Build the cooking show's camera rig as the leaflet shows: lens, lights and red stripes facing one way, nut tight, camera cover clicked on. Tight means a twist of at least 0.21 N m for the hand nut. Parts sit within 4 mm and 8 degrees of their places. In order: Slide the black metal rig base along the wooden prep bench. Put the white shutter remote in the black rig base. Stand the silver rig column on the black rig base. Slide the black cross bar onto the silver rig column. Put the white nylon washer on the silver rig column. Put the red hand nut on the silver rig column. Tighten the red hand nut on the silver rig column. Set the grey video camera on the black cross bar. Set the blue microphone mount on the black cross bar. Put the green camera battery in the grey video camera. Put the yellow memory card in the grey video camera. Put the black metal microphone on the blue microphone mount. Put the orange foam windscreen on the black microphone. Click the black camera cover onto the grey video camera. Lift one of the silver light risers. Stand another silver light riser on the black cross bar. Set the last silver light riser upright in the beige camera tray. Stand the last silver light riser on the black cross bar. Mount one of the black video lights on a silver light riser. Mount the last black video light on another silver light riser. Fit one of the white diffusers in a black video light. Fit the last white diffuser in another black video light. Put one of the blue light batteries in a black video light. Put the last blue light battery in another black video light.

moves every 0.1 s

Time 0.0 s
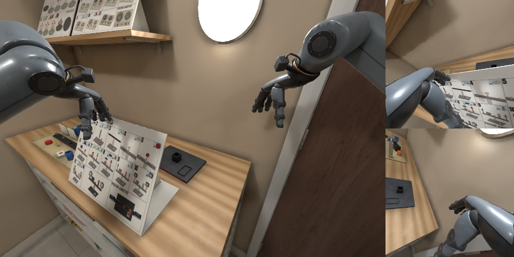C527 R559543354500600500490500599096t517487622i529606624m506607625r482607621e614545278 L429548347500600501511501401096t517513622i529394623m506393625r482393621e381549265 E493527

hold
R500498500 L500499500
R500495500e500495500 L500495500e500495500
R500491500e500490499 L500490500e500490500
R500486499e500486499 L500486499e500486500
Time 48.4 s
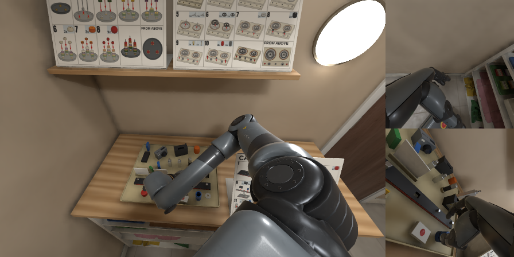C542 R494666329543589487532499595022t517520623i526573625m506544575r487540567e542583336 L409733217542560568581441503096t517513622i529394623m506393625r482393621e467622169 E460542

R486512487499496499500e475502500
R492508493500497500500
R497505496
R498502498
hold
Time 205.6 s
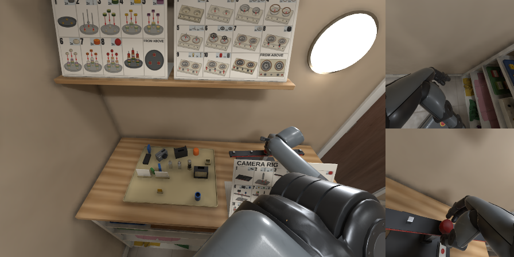C542 R602651373502600499537500593039t517519623i526574625m506574624r487540567e601595260 L409733217542560568581441502096t517513622i529394623m506393625r482393621e466623169 E460542

R499500500501454501500
R500499500500459501500e516468513
R501499501500463501500e507484516
R500499501500462501500
R499499500500458501500
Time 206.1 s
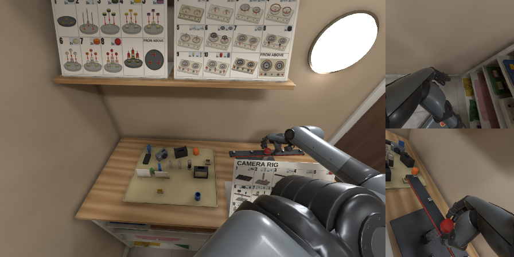C542 R602650372502600500451501587039t517519623i526574625m506574624r487540567e610580266 L409733217542560568581441502096t517513622i529394623m506393625r482393621e466622169 E460542

R499499500500453501500
R499499500500448501500
R499499500500446501500
R499499500500445501500t500501500i500497499m500499500
R499499500499445500500t500503500
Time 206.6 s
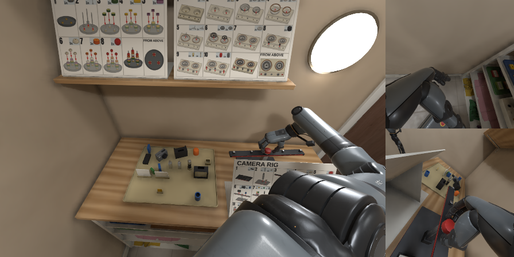C542 R601651372500600502400500510038t517519623i526573625m506574624r487540567e603582290 L409733217542560568581441503096t517513622i529394623m506393625r482393621e466622169 E460542

R499498500499446500500t501513498i499493499m500495499r500500498
R500498500499446500500t500503500i500499500m500498500r500501500
R501498499499447500500t501510498i500496499m500495499r500500499
R501497500499464499500t501517495i499492498m500492498r500500497
R500498500499486499500t503530489i499485496m500486495
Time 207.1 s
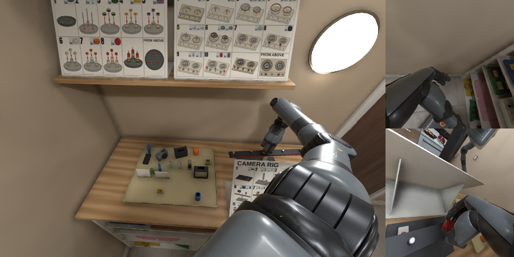C542 R602650371499600500432499427024t518528622i525567623m506570624r487540565e591580311 L409733217542560568581441503096t517513622i529394623m506393625r482393621e466622169 E460542

Rt503531488i499485496m500484494r500500497
Rt503532487i499484495m500482493r500500497
Ri499484495m500481493
Ri499484495r500500497
Rt503532486r500500497
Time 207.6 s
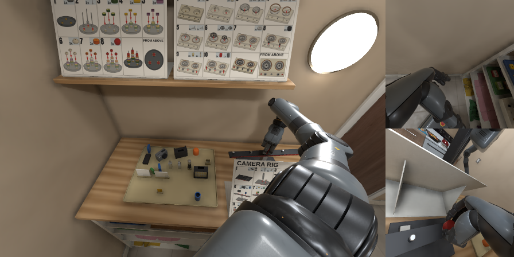C542 R602650371499600500433499426021t518530623i525565623m506568624r487540561e590580312 L409733217542560568581441503096t517513622i529394623m506393625r482393621e466622169 E460542

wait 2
Rr500501499
hold
R500497500
Rr500501499
R500498499501499500500
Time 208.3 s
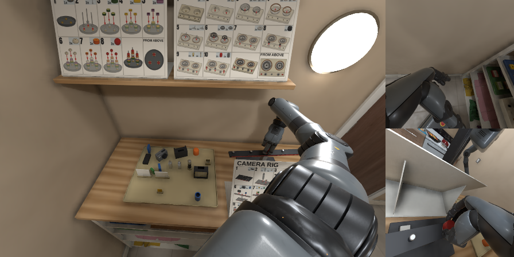C542 R602650371499600500433499426021t518530623i525565623m506569624r487541558e591580312 L409733217542560568581441503096t517513622i529394623m506393625r482393621e466622169 E460542

R500498499
hold
hold
R498498500500510499500e507491497
R496498500500519498500
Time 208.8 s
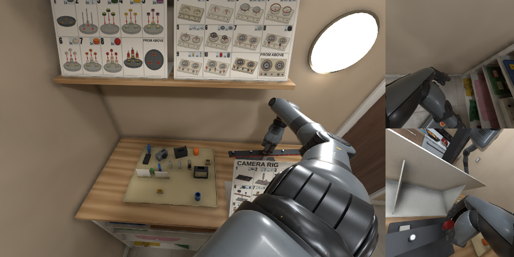C542 R602650371500600500429500429021t518530623i525565623m506569624r487542557e592579311 L409733217542560568581441503096t517513622i529394623m506393625r482393621e466622169 E460542

R496498499500522499500
R497498500500523500500
R498498500500523500500
R498498500500522500500e512497484
R498498500501522500500
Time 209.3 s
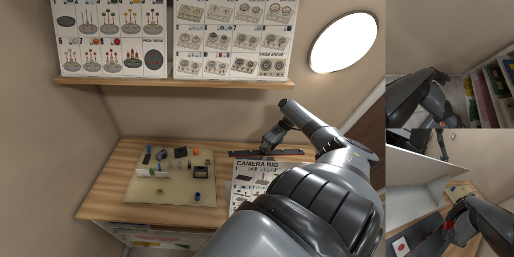C542 R601650372501600499406500465021t517529623i525564623m506568624r487542557e598578304 L409733217542560568581441503096t517513622i529394623m506393625r482393621e466622169 E460542

R498498501501522500500
R499498501500522500500
R499498501500523500500
R499498500501523500500
R499498501501522500500
